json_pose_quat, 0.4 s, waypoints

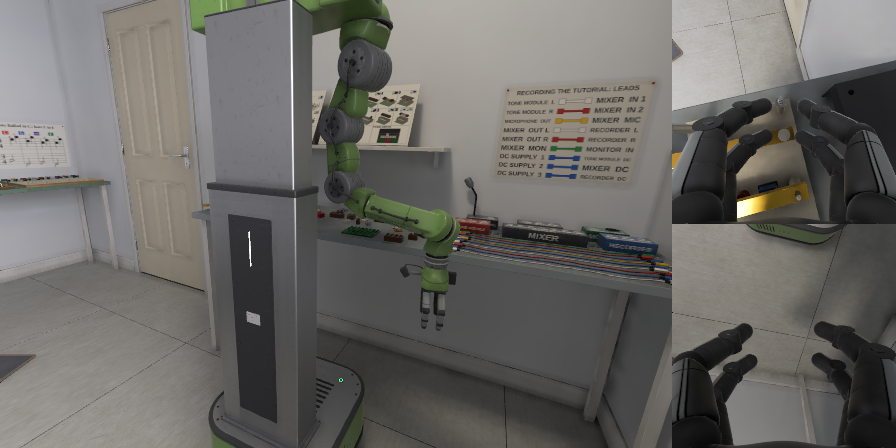R 36 -434 660, 0 0 -100, 98 22 0, 60, tips 18 -38 147, 18 38 147, -18 38 147, -18 -38 147. L 485 667 866, 16 55 -82, 96 -27 0, 24, tips 18 20 147, 18 -20 146, -18 -20 147, -18 20 147. Base. Camera -769 -522 1107, 88 41 -24, 43 -90 2
{"right": {"position": [0.036, -0.434, 0.660], "rotation": [0.001, 0.626, 0.780, 0.000], "gripper": 0.060, "thumb": [0.018, -0.038, 0.147], "index": [0.018, 0.038, 0.147], "middle": [-0.018, 0.038, 0.147], "ring": [-0.018, -0.038, 0.147]}, "left": {"position": [0.485, 0.667, 0.866], "rotation": [0.180, -0.759, -0.577, -0.241], "gripper": 0.024, "thumb": [0.018, 0.020, 0.147], "index": [0.018, -0.020, 0.146], "middle": [-0.018, -0.020, 0.147], "ring": [-0.018, 0.020, 0.147]}, "base": [0.000, 0.000, 0.000]}

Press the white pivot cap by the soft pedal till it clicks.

{"right": {"rotation": [0.001, 0.626, 0.780, 0.001], "thumb": [0.018, -0.039, 0.147]}, "left": {"position": [0.485, 0.667, 0.867], "rotation": [0.180, -0.759, -0.577, -0.240], "gripper": 0.014, "thumb": [0.018, 0.015, 0.147], "index": [0.018, -0.015, 0.146], "middle": [-0.018, -0.015, 0.147], "ring": [-0.018, 0.015, 0.147]}}
